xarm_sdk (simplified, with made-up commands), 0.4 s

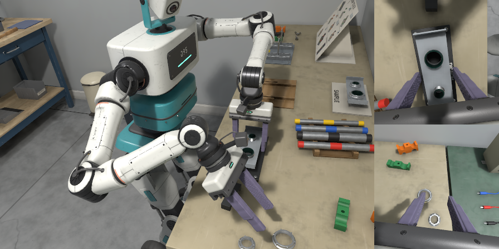R 540 -400 982, 63 -1 -78, -2 -100 0, 55. L 409 -74 902, 0 0 -100, -99 -12 0, 80. Base. Camera 637 -857 1584, -42 70 -58, 89 45 -10
right.set_servo_cartesian([539.6, -399.7, 982.3, -179.8, -38.7, -1.1])
right.set_gripper_position(366)
left.set_servo_cartesian([409.0, -74.4, 901.7, 179.9, -0.2, -83.0])
left.set_gripper_position(529)
base.move(0.0, 0.0, 0.0)

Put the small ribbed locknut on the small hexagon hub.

right.set_servo_cartesian([539.4, -399.7, 982.6, -179.8, -38.7, -1.1])
left.set_servo_cartesian([416.5, -46.4, 951.5, 180.1, -6.2, -75.1])
left.set_gripper_position(463)
base.move(-0.2, 0.0, 0.0)
